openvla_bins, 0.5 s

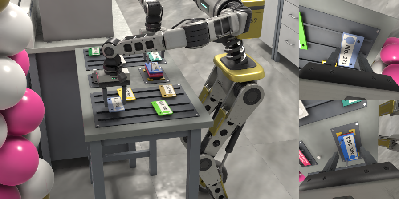R 17 -191 1858, 2 89 46, 98 -10 16, 67. L -127 9 1558, 1 89 46, -98 11 -19, 55. Base. Camera 765, -1 -89 -46

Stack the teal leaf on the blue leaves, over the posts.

129 92 202 128 128 128 156 165 70 191 128 130 128 114 128 128 128
